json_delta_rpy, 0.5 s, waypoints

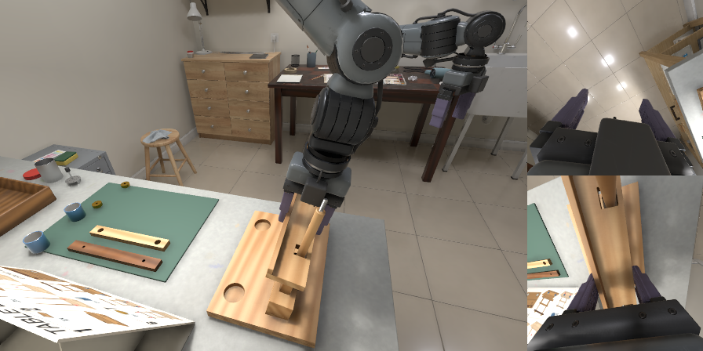R 503 -193 182, -17 -14 -98, 71 67 -22, 59. L 443 337 239, 0 0 -100, 0 -100 0, 94. Base. Camera 776 -413 513, -73 39 -56, 49 87 -4

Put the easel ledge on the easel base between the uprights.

{"right": {"position": {"x": -6.4, "y": -7.3, "z": -41.3}, "rotation": {"roll": 0.0, "pitch": 0.1, "yaw": 0.0}, "grip": 0.54}, "left": {"position": {"x": -0.2, "y": -0.2, "z": -0.2}}, "base": {"forward": 0.0, "left": 0.2, "turn_left": 0.0}}
